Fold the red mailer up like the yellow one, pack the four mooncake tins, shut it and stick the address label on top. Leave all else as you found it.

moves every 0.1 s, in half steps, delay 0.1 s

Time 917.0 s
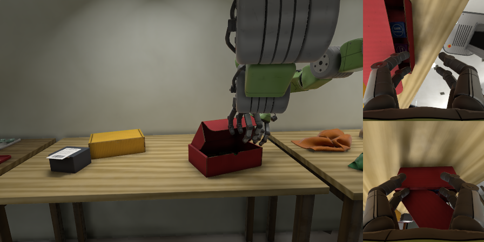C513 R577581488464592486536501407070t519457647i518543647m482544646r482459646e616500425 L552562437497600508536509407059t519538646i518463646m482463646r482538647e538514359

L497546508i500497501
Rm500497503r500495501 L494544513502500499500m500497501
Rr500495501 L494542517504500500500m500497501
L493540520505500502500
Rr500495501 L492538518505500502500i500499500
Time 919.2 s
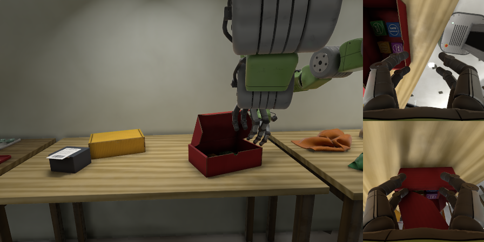C513 R577581488464592486537500407070t519457647i518543647m482543646r482456646e616500426 L555554431497600508536508407061t519538646i518462646m482462647r482538647e537510354

hold
hold
Rm500496501 L486468529t500506500i500495500m500494500r500506500
L474436560t500511500i500489500m500489500r500512500
L470430576t500514500i500486500m500486500r500514500
L466442582i500489500
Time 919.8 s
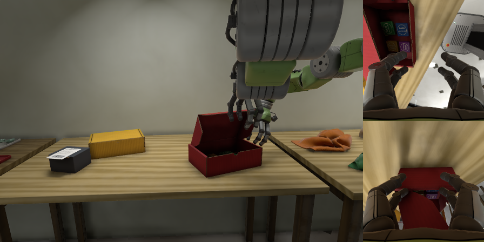C513 R577581488464592486536500407070t519457647i518543647m482543646r482456646e616500425 L550542443497600507536508407083t519550646i518451647m482451647r482549647e538504365

L463468590
L460492595m500496500
Rr500499501 L460498600500500500500i500497500
L460498595499500498500m500497500
L473520562i500498500
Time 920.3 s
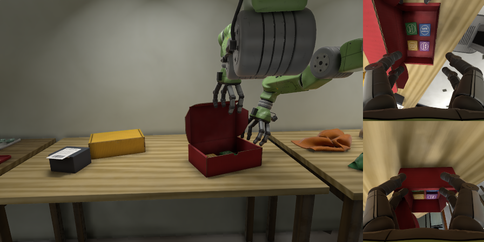C513 R577581488464592486536500407070t519457647i518543647m482544646r482456647e616500425 L541539467497600506536506407090t519553646i518447647m482447647r482552647e537495389

L489546522
Rm500495502 L500552496500500500500
Rm500494502 L506544483i500501500m500501500
Rm500494502 L506542478
L506544478499500498500
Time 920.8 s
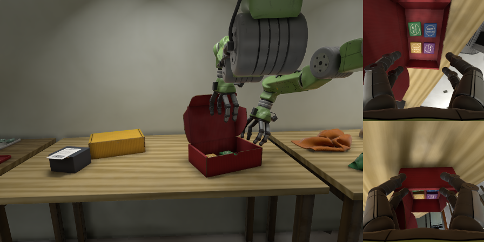C513 R577581488464592486536500407070t519457647i518543647m482544647r482457647e616500425 L541552466498600505536506407090t519553646i518447647m482447647r482552647e537501388

Rm500494501 L507544480
L505544481497500499500
L504542488500500500500
L501544493504500500500
L497546503505500502500
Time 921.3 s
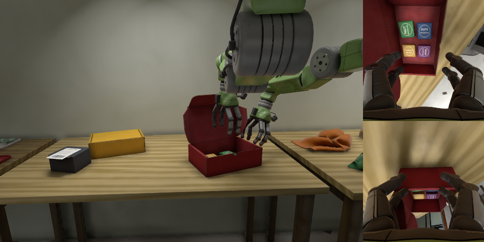C513 R577581488464592486536500407070t519457647i518543647m482544647r482457647e616500425 L542563463498600506536506407090t519553646i518447647m482447647r482552647e537507383

L492544512
L490538519492500497500
L491530521484500493500
L493516516489500494500
Rm500494501r500499500
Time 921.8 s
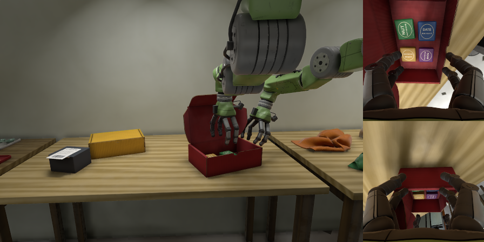C513 R577581489464592486536500407070t519457647i518543647m482544647r482457647e616500425 L541572467501600499536498407090t519553646i518447647m482447647r482552647e536506391

Rr500499500 L499500498500500500500
Rm500493501
R499516492 L500496496
R514494499r500500501e506516489 L507482476
R536468503 L518468452
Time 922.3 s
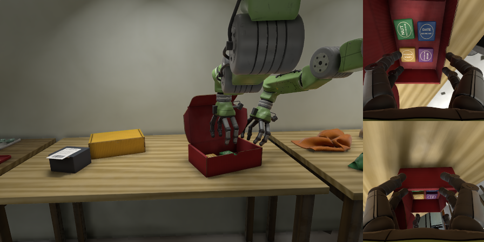C513 R579580489465592485536499407070t519457647i518543647m482539647r482456647e617502425 L542569464500600499536499407090t519553646i518447647m482447647r482552647e537506388

R553450505m500499500 L524466435
R567450501m500504499r500501500 L525468428
R570458498m500505499 L527472427
R566466499 L524476435
R541482501 L514488460
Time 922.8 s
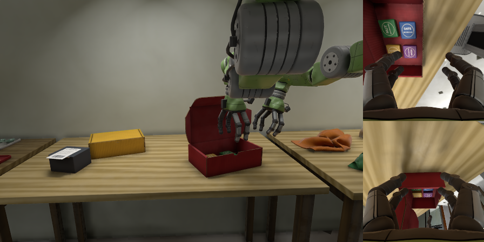C513 R595569489465593487536501407070t519457647i518543647m482542647r482456647e624500422 L548562447500600500536500407090t519553646i518447647m482447647r482552647e538507372

hold
hold
L497500499
hold
hold
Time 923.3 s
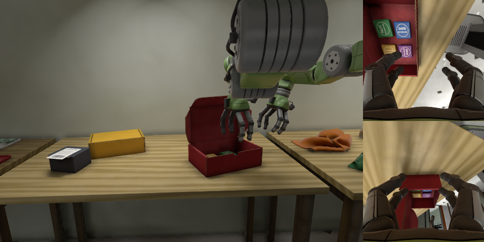C513 R597569490465593486536500407070t519457647i518543647m482543646r482457647e625499422 L548562446501600499536499407090t519553646i518447647m482447647r482552647e538507371

L501498493
R500496496 L501498493
R500498496
hold
hold
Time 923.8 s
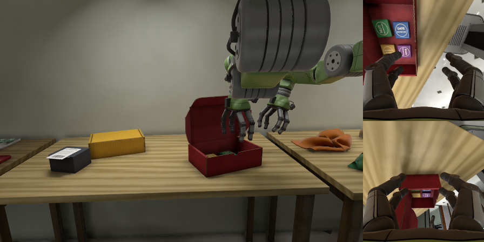C513 R597569490465593486536500407070t519457647i518543647m482543646r482457647e625499422 L549561446500600499536499407090t519553646i518447647m482447647r482552647e538507370

hold
L500498496
R500498494500502500500 B500499501
R499498492 L499500496500502500500 B501496504
R501498491500502500500 L496500495500504500500 B501492507
R503498490500504500500 L496498495500504500500 B501490509
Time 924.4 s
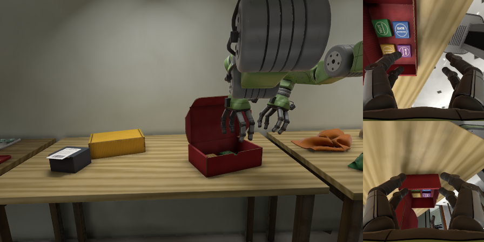C513 R596569489465593487536500407070t519457647i518543647m482543646r482457647e626500421 L549561445501600499536499407090t519553646i518447647m482447647r482552647e539507370

R506500487500504500500 L496498495500504500500 B502488511
R505500485500504500500 L496500495500504500500 B502487512
R502500484500506500500 L493500494500504500500 B502486513
R500498485500506500500 L493500494500506500500 B502486513
R499498487500504500500 L495498493 B502487512
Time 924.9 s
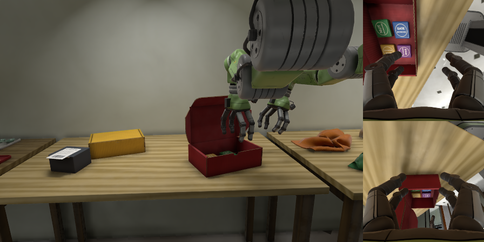C513 R597569489465593487536500407070t519457647i518543647m482543646r482457647e629501421 L549562445501600498536498407090t519553646i518447647m482447647r482552647e544507370

R499500487500504500500 L496498495500504500500 B501489510
R500498489 L496498495 B501492508
R501498491500502500500 L496500495500502500500 B501495505
hold
hold
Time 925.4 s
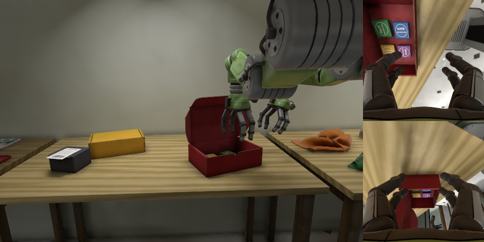C513 R597569490465593487536500407070t519457647i518543647m482543646r482457647e631502422 L549562446500600498536498407090t519553646i518447647m482447647r482552647e546508370

hold
hold
L501498497
hold
hold
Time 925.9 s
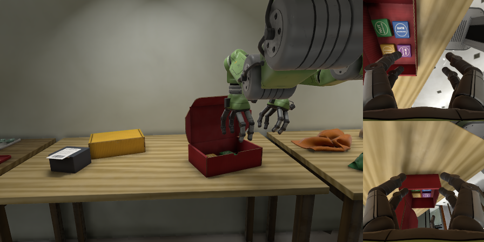C513 R597569489465593487536500407070t519457647i518543647m482543646r482457647e631502422 L549561445501600498536498407090t519553646i518447647m482447647r482552647e546508370

hold
hold
R483472505499512503500t500504500i500495500m500495500r500504500 L482494498505516502500t500495500i500504500m500504500r500497500
R465448514499526507500t500510500i500490500m500490500r500510500 L467490498508532503500t500490500i500510500m500510500r500491500
R457438517497530508500t500512500i500488500m500488500r500512500 L460490497509536505500t500489500i500512500m500512500r500489500
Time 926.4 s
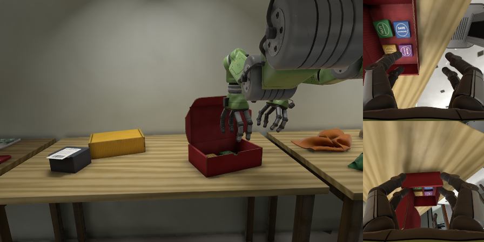C513 R593563491462592489527500404062t519461647i518539647m482539646r482460647e630500422 L545560446499600501525501403082t519549646i518450647m482450647r482550647e545509368

R459438516497530508500t500512500i500488500m500488500r500512500 L458492497510536504500t500491500i500512500m500512500r500489500
R458436519497530510500t500504500i500497500m500497500r500504500 L458492497510538504500i500512500m500512500r500489500
R460440518497530510500t500506499i500492499m500492499r500508498 L460490497509538505500t500496500i500512500m500512500r500488500
R460438518497530508500t500503500i500498500m500498500r500503500 L461490498509536505500t500494500i500512500m500512500r500488500
R463444515497528508500t500503499i500497499m500497499r500504499 L461490498509536505500t500490500i500510500m500510500r500489500
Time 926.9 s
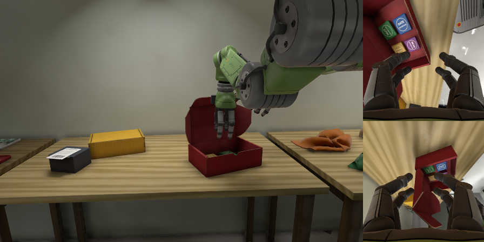C513 R581545498453588500496497400038t519474646i518527646m482527646r482473646e628494422 L533558446497599512487511402051t519537646i518470647m482470647r482531647e543512364

R475464508498518505500t500508498i500489497m500489497r500512497 L461490498510538504500t500488500i500505500m500505500r500494500
Rt500501500i500499500m500499500r500502500 L461490498510538504500t500499500i500503499m500503499r500497499
R499498498t500506499i500491498m500492498r500509498 L461490498511536506500t500494499i500511497m500512497r500488497
Rt500497501i500503502m500503502r500496502 L461490498509536507500t500496500i500502500m500502500r500498500
Rt500498501 L461490498509536505500t500494499i500505499m500505499r500494499
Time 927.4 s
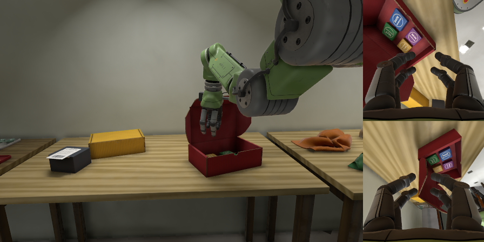C513 R579542499452587502490497401026t519478645i518520645m482521645r482480645e627492422 L523556446498598521456518412032t519527646i518479645m482479645r482521645e541515361

Rm500504502 L461490498509536505500t500489498i500511497m500511497r500489497
L461490498510538504500t500499501i500497501m500497501r500503501
Ri500501500 L461490498510538504500
L459490499509536505500
L459490499509536507500t500502500
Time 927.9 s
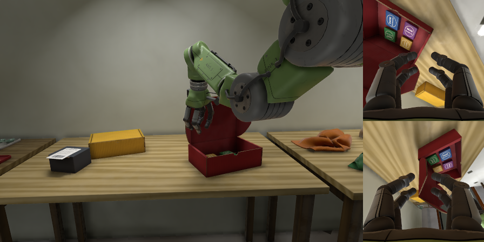C513 R579542499452587502491497400033t519475647i518525647m482524647r482475647e627492422 L512553447503596529428522434031t519524647i518477646m482477646r482523647e538517360

L461490498511538506500r500502500
L461490498510538504500
L461490500509536505500
L464490501509536505500
L467490503510536504500
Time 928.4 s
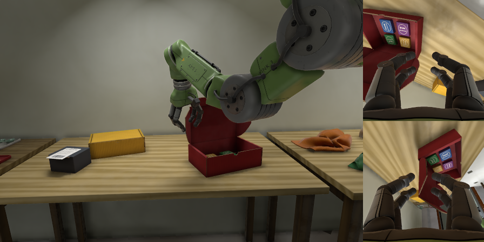C513 R579542499452587502491497400034t519475647i518525647m482525647r482475647e627492422 L502551447510593535409523466033t519525647i518476647m482476647r482525647e534517363

L467490503510536504500
Re499498503 L470490506509538505500e472502522
L473490508509538505500
L476490510509536505500
L478490511510536504500
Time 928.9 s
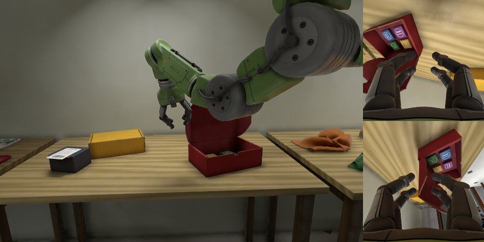C513 R579542499452587502491497400034t519475647i518525647m482525647r482475647e627492422 L494548450520590538402521502033t519525647i518476647m482476647r482525647e526517368

L484490515510536504500
L488488518511536506500
L494488522511536506500
L497490525509536505500
L503490529509536505500
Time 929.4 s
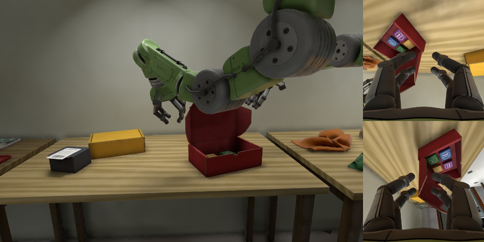C513 R579542498452587502491497400034t519475647i518525647m482525647r482475647e627492422 L491546456530588538410514540033t519525647i518476647m482476647r482525647e520513375

L511490532510536504500
L514490535510536504500
L514488535509536505500
L514488535509536505500
L513488533510534504500
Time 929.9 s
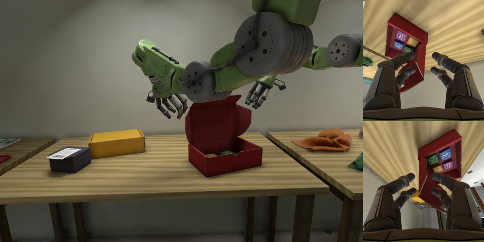C513 R579542499452587502491497400034t519475647i518525647m482525647r482475647e627492422 L494543466538586533426506567033t519525647i518476647m482476647r482525647e515508384

L508492520508520503500
L504496505503506501500
hold
hold
hold
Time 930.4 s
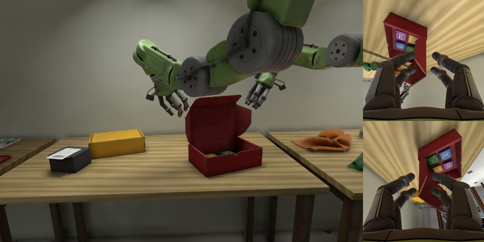C513 R579542498452587502491497400034t519475647i518525647m482525647r482475647e627492422 L495543468540586532433503574033t519525647i518476647m482476647r482525647e514507387

hold
R503500501 L502500499
L501500502
R502500499
hold
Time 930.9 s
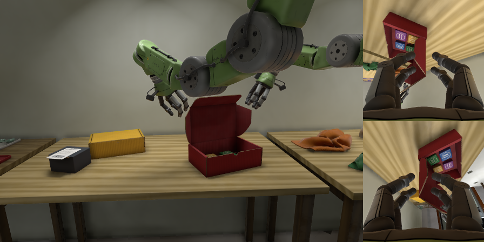C513 R579543499452587501491497400034t519475647i518525647m482525647r482475647e627492423 L495543469540586533433503574033t519525647i518476647m482476647r482525647e514507387

hold
hold
R496506495502504499500t500502499i500498499m500498499r500503499 L514500492499492503500t500499499i500502499m500502499r500497499
R491516493501506497500t500507498i500490497m500490497r500510497 L526502490495482504500t500493498i500510497m500510497r500490497
R488522492t500502500i500498500m500497500r500503500 L529506493495482504500t500499500i500502500m500503500r500497500
R490522496500502500500t500506499i500491498m500490498r500509498 L527514498497486503500t500494499i500509498m500509498r500491498
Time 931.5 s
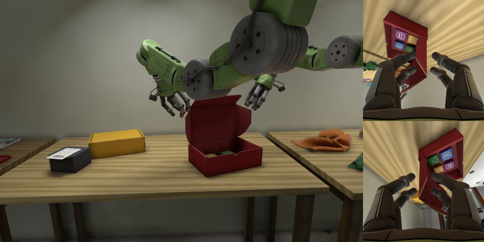C513 R577545498453588503488497401025t519479645i518520645m482520645r482480645e626494421 L498543468536587534427503568025t519521645i518480645m482480645r482520645e518510384

R489522500t500498502i500503502m500503502r500497502 L521524504497492503500t500501502i500497502m500497502r500503502
R487522501t500499501m500503501r500497501 L514528509t500501501m500497501r500503501
R487524499 L513530510
R488524498t500499500 L512530508
R488520498 L512528508i500499500
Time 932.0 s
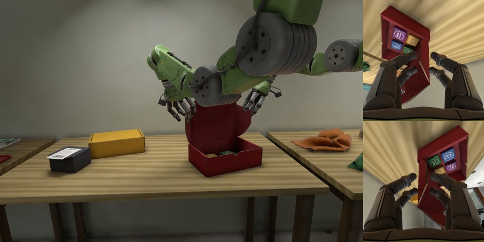C513 R574552498453588503488497401027t519479647i518521647m482521646r482479647e625496422 L503551470532588534424503564027t519522647i518479647m482479646r482521646e521513384

R490518497 L512524508
R495510498 L509514505
hold
hold
hold
